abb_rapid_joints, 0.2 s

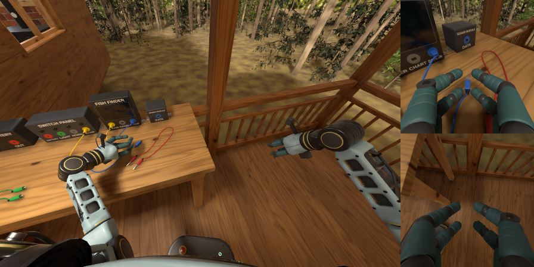R joints 9 55 -5 123 61 -83 94, 479 -278 119, 44 24 -86, 47 -88 0, 20, tips 19 -18 131, 19 18 131, -19 18 131, -19 -18 131. L joints 0 -3 43 113 55 -76 30, 496 376 71, 86 -30 -40, -34 -94 -1, 13, tips 19 14 131, 19 -15 131, -19 -15 131, -19 15 131. Torso joints 707. Base. Camera 131 6 566, 67 5 -74, 8 -100 0
T_ROB_R: MoveAbsJ [9.5,55.1,-4.7,123.1,60.9,-82.8,93.5], vmax, fine, tool0;
T_ROB_R: g_MoveTo 19.8;
T_ROB_R: Set_thumb [18.6,-18.0,131.2];
T_ROB_R: Set_index [18.6,18.0,131.2];
T_ROB_R: Set_middle [-18.6,18.0,131.2];
T_ROB_R: Set_ring [-18.6,-18.0,130.9];
T_ROB_L: MoveAbsJ [0.1,-3.4,43.1,112.6,55.0,-75.8,29.6], vmax, fine, tool0;
T_ROB_L: g_MoveTo 13.2;
T_ROB_L: Set_thumb [18.6,14.3,131.2];
T_ROB_L: Set_index [18.6,-15.1,130.9];
T_ROB_L: Set_middle [-18.6,-14.5,130.8];
T_ROB_L: Set_ring [-18.6,14.5,130.6];
Set_torso [707.3];
Set_base [0.0,0.0,0.0];

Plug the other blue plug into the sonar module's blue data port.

T_ROB_R: g_MoveTo 20.0;
T_ROB_R: Set_thumb [18.6,-18.5,131.7];
T_ROB_R: Set_index [18.6,17.6,131.3];
T_ROB_R: Set_middle [-18.6,17.6,131.3];
T_ROB_R: Set_ring [-18.6,-17.7,131.3];
T_ROB_L: MoveAbsJ [0.1,-3.6,43.5,112.0,55.9,-75.7,29.0], vmax, fine, tool0;
T_ROB_L: g_MoveTo 13.1;
T_ROB_L: Set_thumb [18.6,14.4,131.2];
T_ROB_L: Set_index [18.6,-15.2,130.9];
T_ROB_L: Set_middle [-18.6,-15.1,130.8];
T_ROB_L: Set_ring [-18.6,14.6,130.3];
Set_base [-0.1,0.0,0.0];
